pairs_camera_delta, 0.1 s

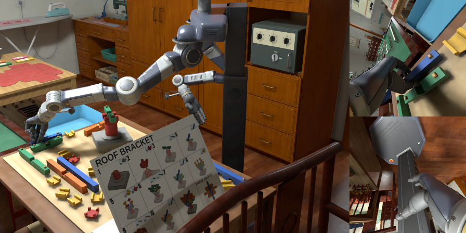R 111 -2 2112, 27 49 -83, 37 74 56, 96, tips 15 -12 123, 21 106 124, 4 106 125, -13 107 122, -28 104 102. L -597 106 1727, -24 96 17, 66 29 -70, 16, tips 15 -31 124, 24 -61 125, 6 -62 125, -10 -40 65, -21 -39 58. Base. Camera 1606, -3 -92 -40

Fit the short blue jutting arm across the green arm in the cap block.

R: position x=+0 y=+0 z=+0 thumb thumb_x=+0 thumb_y=+0 thumb_z=+0 | L: position x=+0 y=+0 z=+0 grip=-16 thumb thumb_x=+3 thumb_y=-25 thumb_z=-9 index index_x=-2 index_y=+12 index_z=-5 middle middle_x=+0 middle_y=+10 middle_z=-4 ring ring_x=+0 ring_y=+0 ring_z=-3 little little_x=+1 little_y=+0 little_z=-2 | base forward=+0 left=+0 turn_left=+0.0
